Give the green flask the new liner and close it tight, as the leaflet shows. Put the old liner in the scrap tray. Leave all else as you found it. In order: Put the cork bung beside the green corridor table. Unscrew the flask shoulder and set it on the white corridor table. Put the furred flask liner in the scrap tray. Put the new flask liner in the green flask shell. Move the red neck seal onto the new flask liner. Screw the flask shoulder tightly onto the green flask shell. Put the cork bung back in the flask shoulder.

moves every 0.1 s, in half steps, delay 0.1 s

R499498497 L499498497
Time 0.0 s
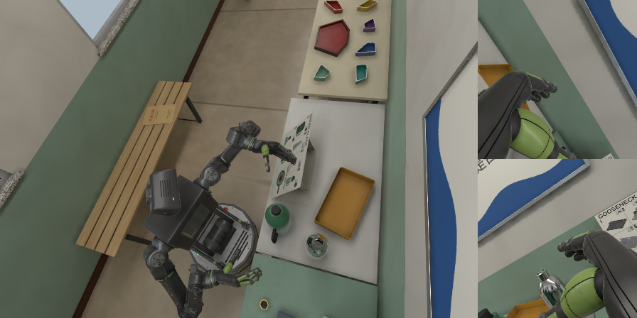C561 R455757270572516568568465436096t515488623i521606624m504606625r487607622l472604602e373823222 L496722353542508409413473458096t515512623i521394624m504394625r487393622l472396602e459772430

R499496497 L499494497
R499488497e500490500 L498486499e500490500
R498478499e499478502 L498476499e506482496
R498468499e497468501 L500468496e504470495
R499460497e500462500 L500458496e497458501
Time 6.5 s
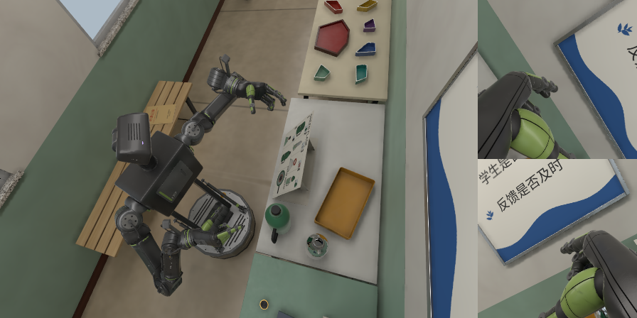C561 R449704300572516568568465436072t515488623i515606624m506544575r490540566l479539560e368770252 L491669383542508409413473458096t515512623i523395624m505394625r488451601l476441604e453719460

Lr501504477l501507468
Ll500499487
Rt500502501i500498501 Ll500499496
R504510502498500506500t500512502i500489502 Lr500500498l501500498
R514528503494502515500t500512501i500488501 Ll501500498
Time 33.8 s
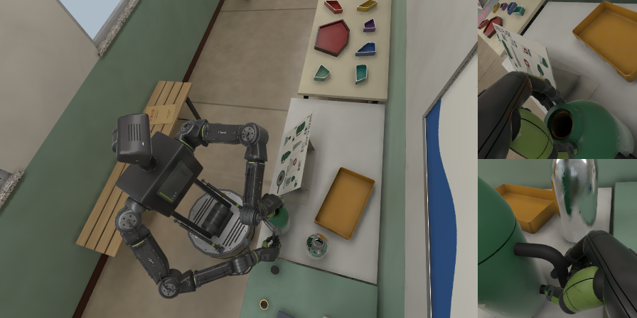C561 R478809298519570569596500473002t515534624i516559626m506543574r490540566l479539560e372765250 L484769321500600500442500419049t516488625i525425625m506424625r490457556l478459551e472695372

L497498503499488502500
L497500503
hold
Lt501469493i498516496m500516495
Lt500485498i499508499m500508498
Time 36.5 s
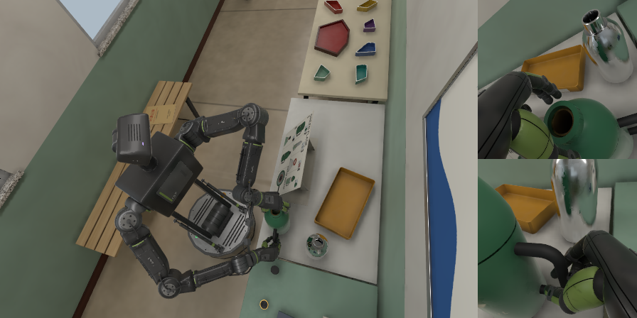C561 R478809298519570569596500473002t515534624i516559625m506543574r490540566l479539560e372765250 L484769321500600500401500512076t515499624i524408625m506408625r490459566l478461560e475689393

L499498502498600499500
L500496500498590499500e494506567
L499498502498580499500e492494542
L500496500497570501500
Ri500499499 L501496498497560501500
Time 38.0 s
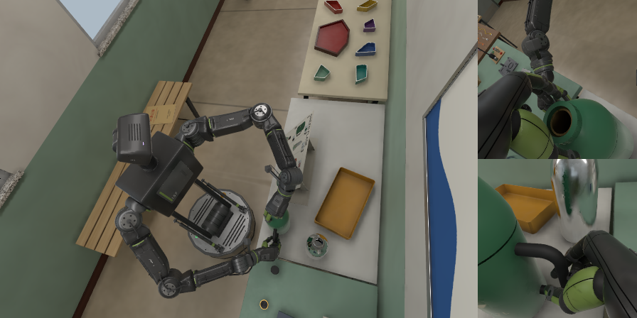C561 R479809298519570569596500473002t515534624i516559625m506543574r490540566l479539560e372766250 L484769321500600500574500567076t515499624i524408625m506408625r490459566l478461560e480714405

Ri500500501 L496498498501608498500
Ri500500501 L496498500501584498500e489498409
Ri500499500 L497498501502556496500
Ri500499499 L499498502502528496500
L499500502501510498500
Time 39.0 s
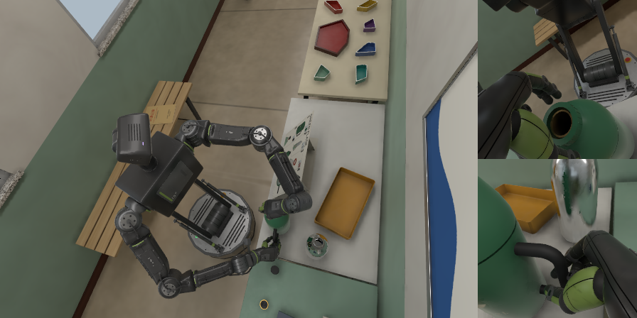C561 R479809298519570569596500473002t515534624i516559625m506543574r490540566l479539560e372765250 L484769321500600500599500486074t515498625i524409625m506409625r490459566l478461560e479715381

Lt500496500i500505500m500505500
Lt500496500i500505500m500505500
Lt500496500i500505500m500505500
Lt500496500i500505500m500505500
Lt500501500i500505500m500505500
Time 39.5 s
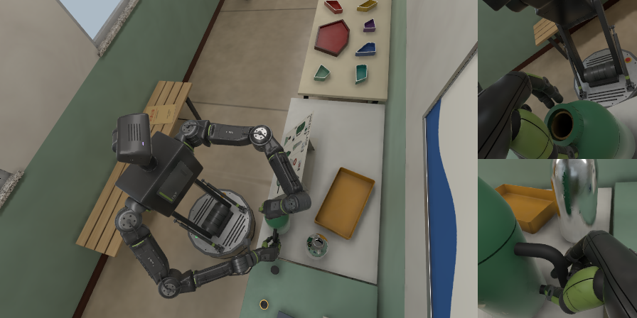C561 R479809298519570569596500473002t515534624i516559625m506543574r490540566l479539560e372765250 L483769321500600500599500486060t515492624i524418625m506417625r490459566l478461560e479715381

Li500505500m500505500
Li500505500m500505500
Li500505500m500505500
L497498501500498500500t500499500i500501500m500501500
L500502500500484500500t500487499i499505499m500505498r500500499l501500499
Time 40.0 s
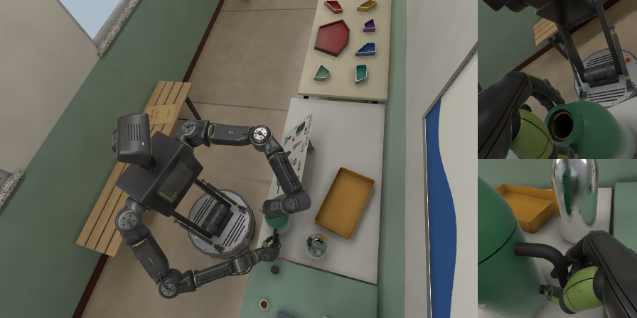C561 R478809298519570569596500473002t515534624i516559625m506543574r490540566l479539560e372765250 L483769321500600500599500486054t515493624i524425626m506424626r490459566l478461560e479715381

L500504500500466500500t501474497i499510498m500510497r500500497l501500497
L499502502500434500500t502467494i498516496m500515495
L499500502500406500500r500500497l501500497e510496588
L498500504500392500500t503467494i498518496m499518495r500500497l501500497
L500500504500390500500t504467494
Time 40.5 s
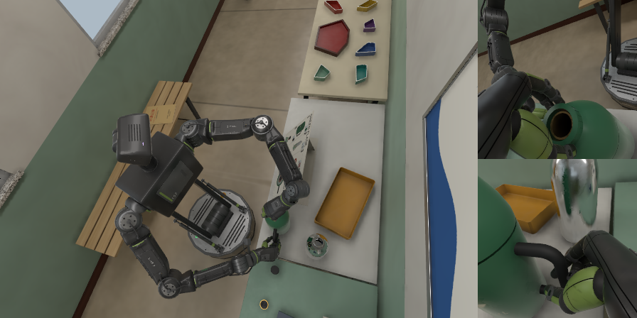C561 R479809298519570569596500473002t515534624i516559625m506543574r490540566l479539560e372766250 L483770320501600500591499542050t514489624i524425625m506424625r490459562l479461556e480715394

L500500504499392502500r500500497l500500498e491482596
L500500504499396502500e487460575
L498500504500410500500t505467493r500499497l500500498
L497500503500424500500e486454533
L497500503500432500500
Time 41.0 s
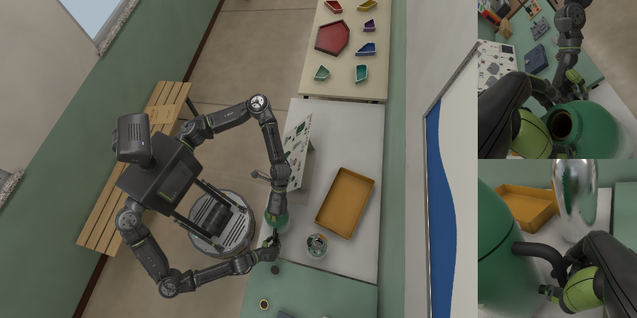C561 R479809298519570569596500473002t515534624i516559625m506543574r490540566l479539560e372765250 L483769321500600501521499598049t514490624i524426625m505425625r490459558l479461553e478708416

L497502503500436500500t505467493m500517495r499499499l500499499
L496502505500438500500e494474500
L496502505502438501500e502504496
L496502505502434501500r500499499l500499499e508530490
L498502504502424501500
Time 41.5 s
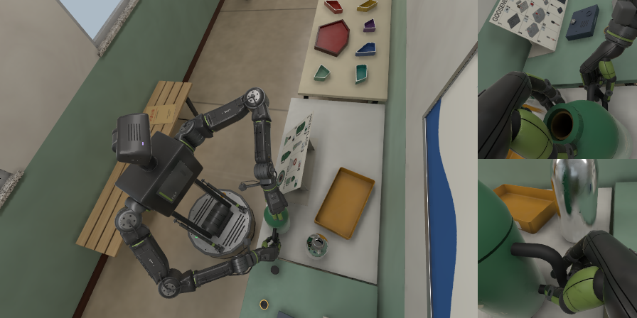C561 R478809298519570569596500473002t515534624i516559625m506543574r490540566l479539560e372765250 L483769321500600500462500593049t515489624i524425625m506425625r490458557l478460552e476700418

L498502504502414501500
L495502502502402501500
L496502500502396501500
L497502501502392501500
L497502503504390502500e498494393
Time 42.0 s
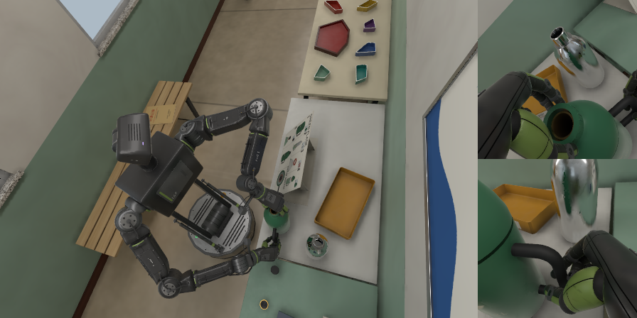C561 R479809298519570569596500473002t515534624i516559625m506543574r490540566l479539560e372765250 L484769321499600499405500531049t516489624i524425625m506425625r490457556l478459551e479702405

L495502502504390502500
L495502502504390502500e485500399
L494502504504390502500e473472407
L495500502502392501500e466460415
L495498502502412501500e472476437
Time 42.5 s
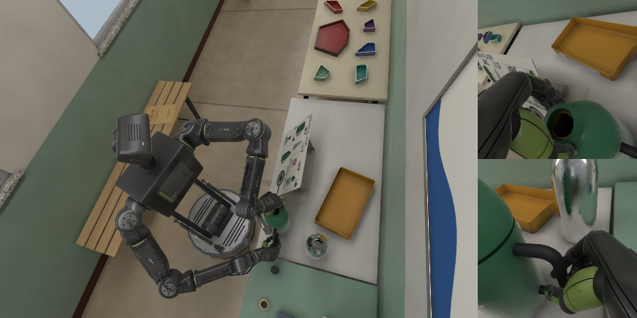C561 R479809298519570569596500473002t515534624i516559625m506543574r490540566l479539560e372765250 L484769321500600500425500434049t517489624i524425625m506425625r490457556l478459551e476699379

L496496500501440503500t501467493l500499500
L497494501499468502500
L497496501
hold
L497496501500500500500
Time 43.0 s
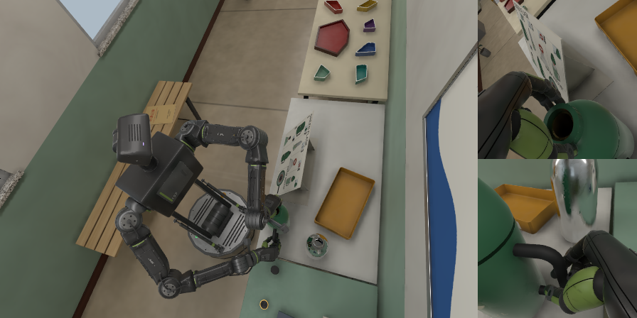C561 R479809298519570569596500473002t515534624i516559625m506543574r490540566l479539560e372766250 L484769321499600500455500411049t516489624i524425625m506425625r490457556l478458551e472697370

hold
L497496501t502470495i498516497m500515496
Lt501486499i499507499m500507499
Lt500501500i500499500m500499500
Lt500502500i500498500m500498500
Lt500504500i500496500m500496500
Lt500510500i500486500m500486500r500502502l500501501
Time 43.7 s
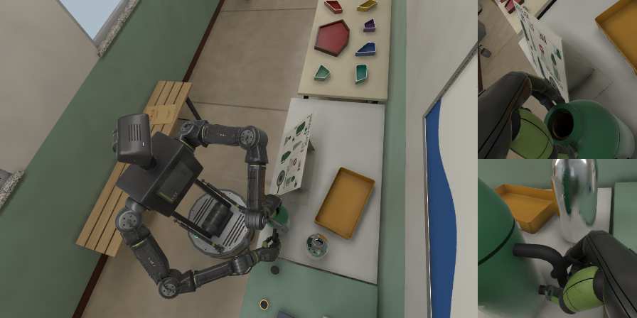C561 R478809298519570569596500473002t515534624i516559625m506543574r490540566l479539560e372766250 L484768321499600500455500411055t516492625i525423625m506422626r490457556l478458551e472697370

Li499482499m500484499r500502506l501502505
Lt499504499i499489499m500490499r500500505l501501503
Lt499499500i499497500r500500503l501501505
L499498502500512500500i500502500r500500502l501501504
L499498502500528500500r500500502
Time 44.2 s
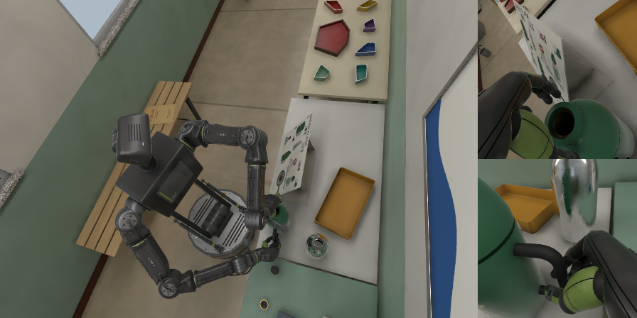C561 R478809298519570569596500473002t515534624i516559625m506543574r490540566l479539560e372766250 L484768321499600500454500411077t515499624i524407625m506408625r490459562l479460556e472697370

L497498501501554498500i500501500r500500502l500500502e502482520
L497498501499584497500r500500502
L497498501498600499500r500500502l500500501
L498498504500600500500e511480569
L498498504500602500500r500501501
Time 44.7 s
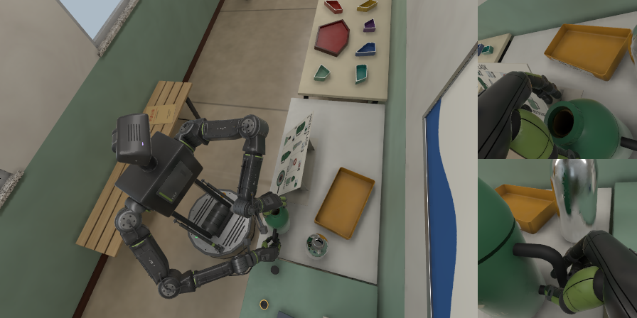C561 R478809298519569569596500473002t515534624i516559625m506543574r490540566l479539560e372765250 L484768321500600500408500460076t515499625i524408625m506408625r490459565l478461559e474692379

L497498501500602500500r500501501
L497498501498602499500e508504592
L497498501498604499500
L497496501498600499500e500514591
L497498501498594499500
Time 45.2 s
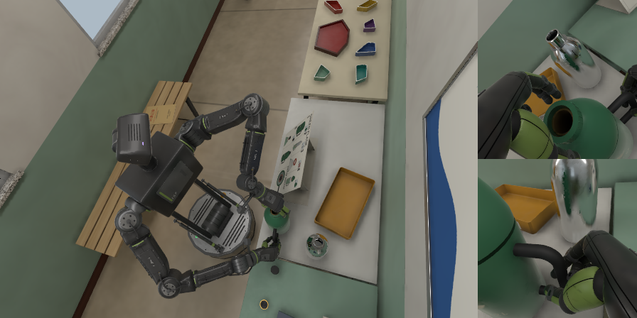C561 R479809298519570569596500473002t515534624i516559625m506543574r490540566l479539560e372765250 L483769321500600501416499554076t515499625i524408625m506408625r490460566l479461559e476691403

L498498499500586500500e494504552
L500498500500572500500e493494527
L501496498497560501500
L501496498497558501500e504524517
L500496500498560499500e512556518
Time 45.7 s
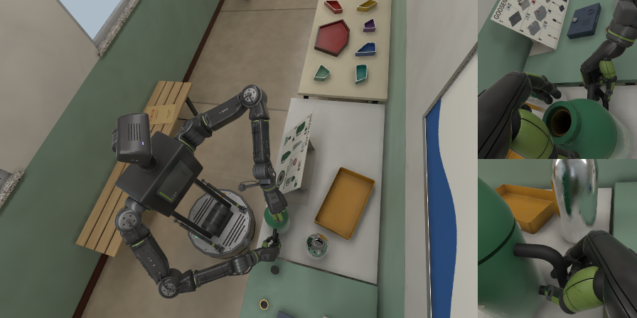C561 R479809298519570569596500473002t515534624i516559625m506543574r490540566l479539560e372765250 L483769321500600501471499596076t515499625i524408625m506408625r490460566l479461559e475692415

L498498499498562499500e517578511
L499500502500562500500e516582502
L499500502501572498500e516582483
L497498501501586498500
L496500498501594498500
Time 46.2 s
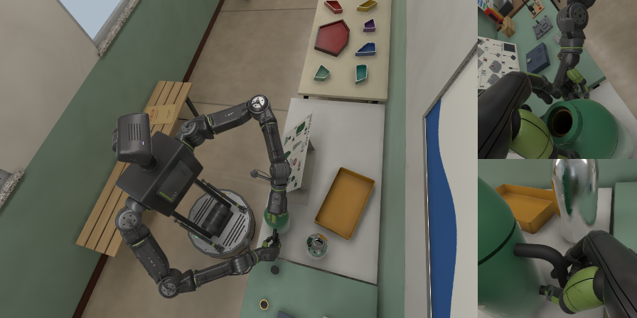C561 R479809299519570569596500473002t515534624i516559625m506543574r490540566l479539560e372765250 L484769321500600501533499594076t515499625i524408625m506408625r490460566l479461559e478711417

L495498496498600499500
L494498498498604499500
L496498498501604498500e501506397
L496498498501588498500
Re502500501 L498498499501562498500e493486432
